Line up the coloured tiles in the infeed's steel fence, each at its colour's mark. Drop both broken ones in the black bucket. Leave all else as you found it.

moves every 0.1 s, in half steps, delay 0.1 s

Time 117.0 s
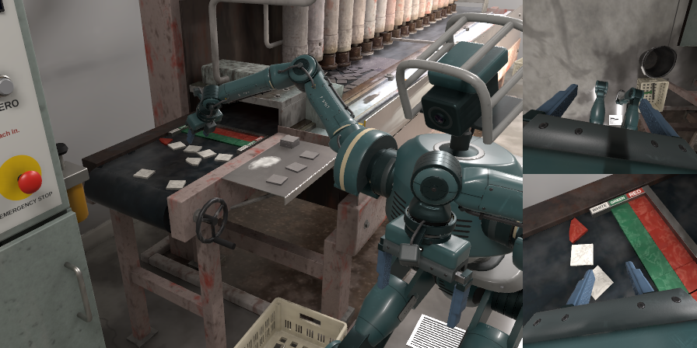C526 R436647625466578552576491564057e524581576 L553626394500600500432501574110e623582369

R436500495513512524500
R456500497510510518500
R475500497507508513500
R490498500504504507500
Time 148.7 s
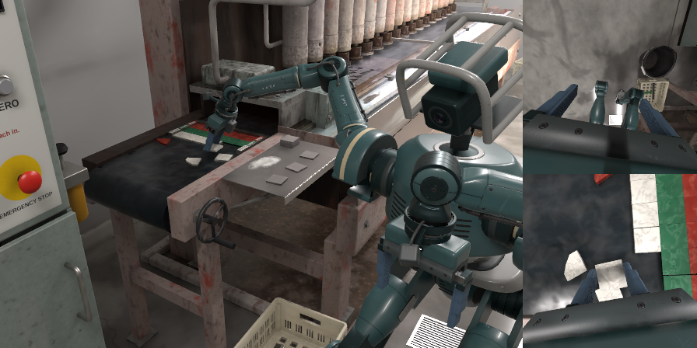C526 R453648610461590518544501590046e547585585 L553626394500600500432500574110e623582369

R517502542500516500500
R511500524500514500500
R504500511500510500500
hold
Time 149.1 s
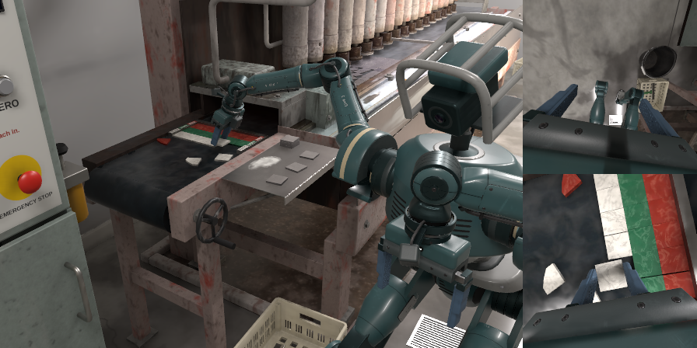C526 R457648619464591522554501584046e548585586 L553626394500600500432500574110e623582369

hold
R500500500
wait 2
R504512501
R506524501
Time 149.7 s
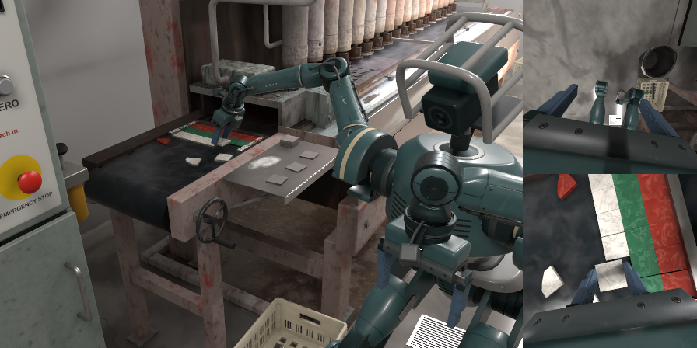C526 R457648620464590523556501583046e548585586 L553626394500600500432500574110e623582369

R505528503
R499522504
R491514506
R487506509502500500510
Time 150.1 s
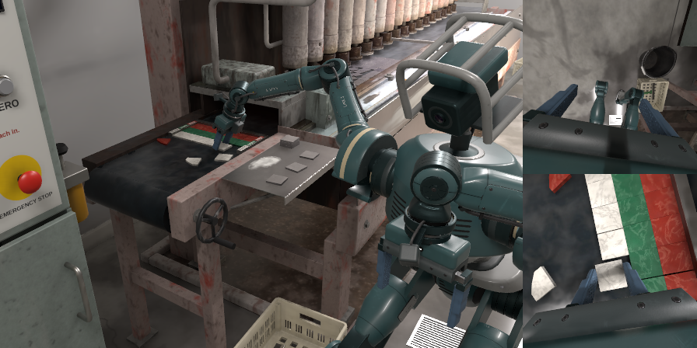C526 R458653621464590523556501583046e548586586 L553626394500600500432500574110e623582369

R489500506502500500507
hold
hold
R502500498502500500500
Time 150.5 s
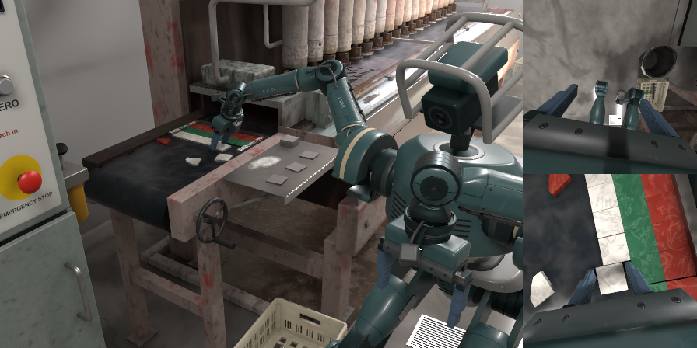C526 R456653622464590524556500583053e545587586 L553626394500600500432500574110e623582369

R499496496513500491500
R502492498523500485500
R511492512523500485500
R520494529514500491500
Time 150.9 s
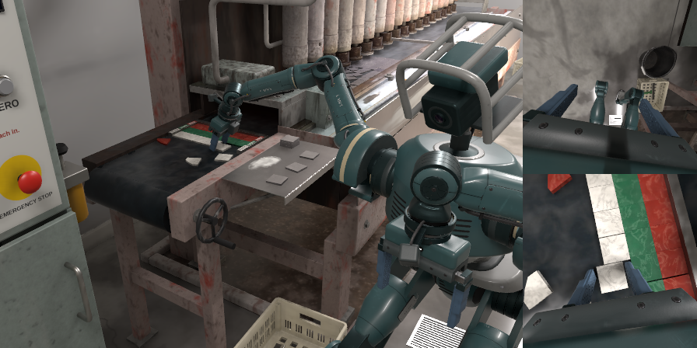C526 R456652622470589534555487582053e543583584 L553626394500600500432501574110e623582369

R518498527
hold
hold
hold
R497486496
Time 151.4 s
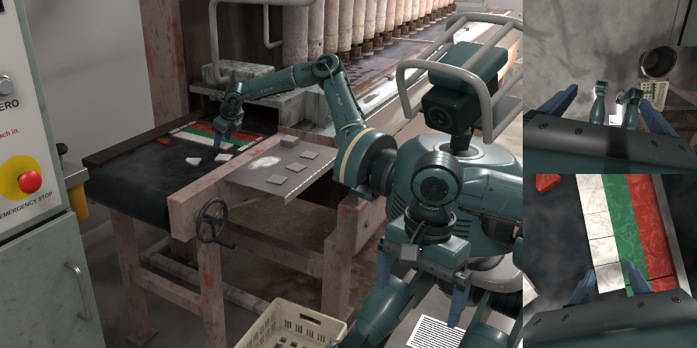C526 R459652625473589537555483582054e542582583 L553626394500600500432500574110e623582369

R495474487500500498503
R498472460495492497500
R505484434489482494500
R512494420482476493500
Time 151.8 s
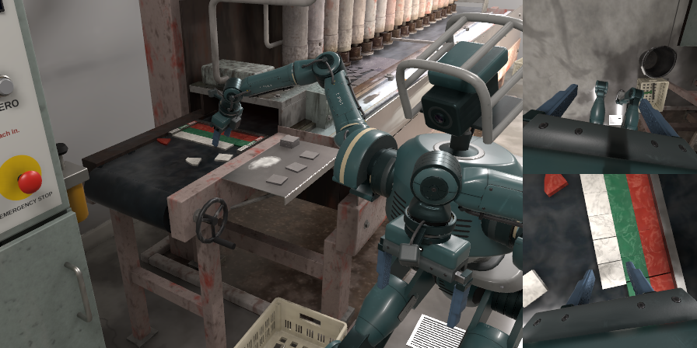C526 R458648622473590535553483583057e543580582 L553626394500600500432501574110e623582369

R514500420480474494500e531510510
R513504426478474494500
R511506436480474492500
R507506456484480493500
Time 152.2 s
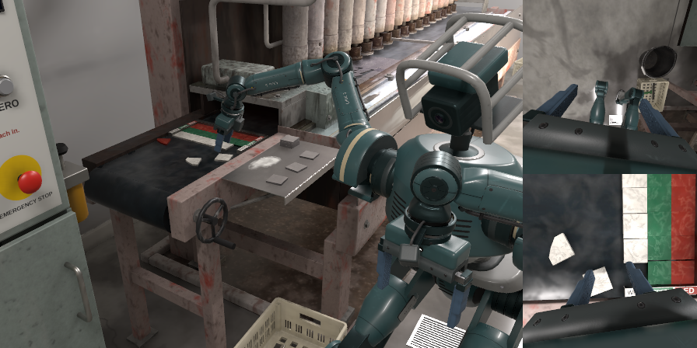C526 R461647606472594519537493593057e549581583 L553626394500600500432501574110e623582369

R505504473489486496500
R502502487
R501500496498498498500
hold
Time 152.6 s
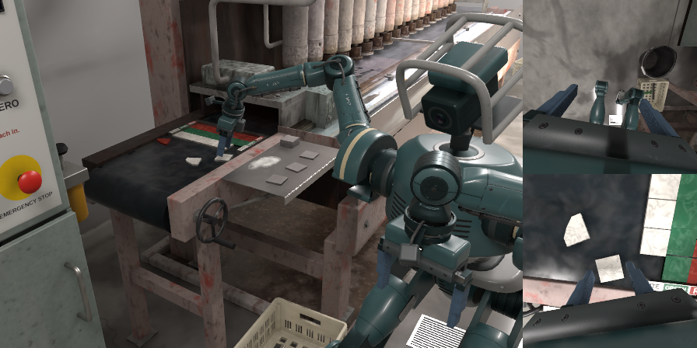C526 R462648599474596508526499596057e550583585 L553626394500600500432500574110e623582369

R500500500
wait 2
R493514504498500500500
R485526505
R486530503
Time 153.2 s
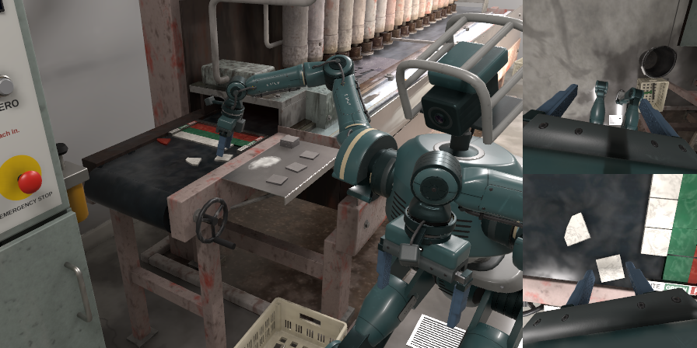C526 R462649599474596507526500596057e549584585 L553626394500600500432500574110e623582369

R494524501
R500514500
hold
hold
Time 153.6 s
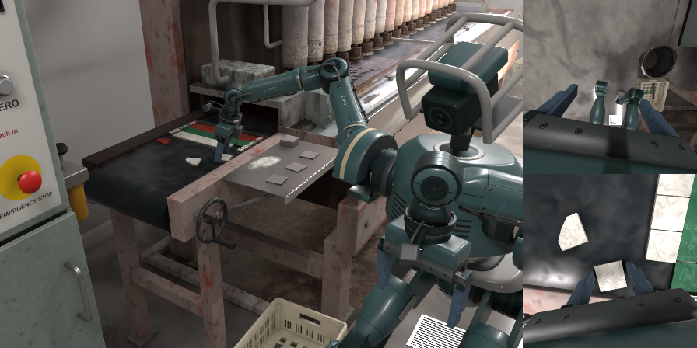C526 R460654599474596507526500596057e547586586 L553626394500600500432500574110e623582369

R500502500500498500485
hold
hold
hold
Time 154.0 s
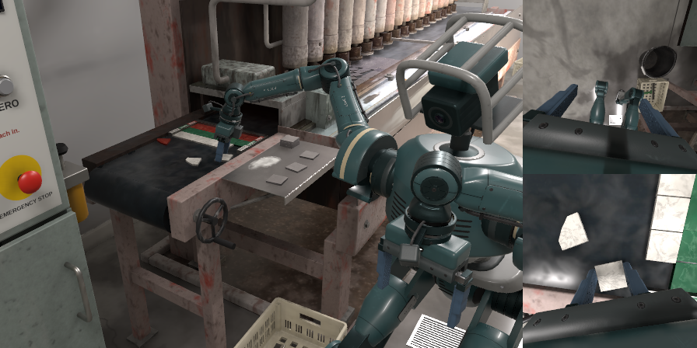C526 R460654599474596507526500597047e547586586 L553626394500600500432500574110e623582369

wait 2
R500490500
R500476502500502500500
R507468515500512500500
R516472527500520500500
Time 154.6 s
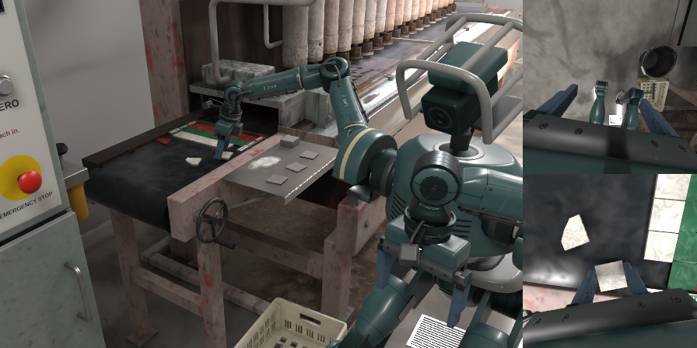C526 R460651600474596507527500596047e548585586 L553626394500600500432501574110e623582369

R520482537500524500500
R523490540500526500500
R523498540500526500500
R521500541500526500500
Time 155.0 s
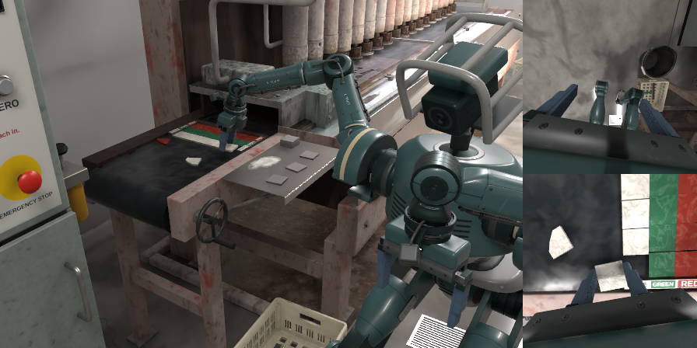C526 R464648607476596511543500590047e550583584 L553626394500600500432501574110e623582369

R517502531500520500500
R510504520500514500500
R506502511502508500500
hold
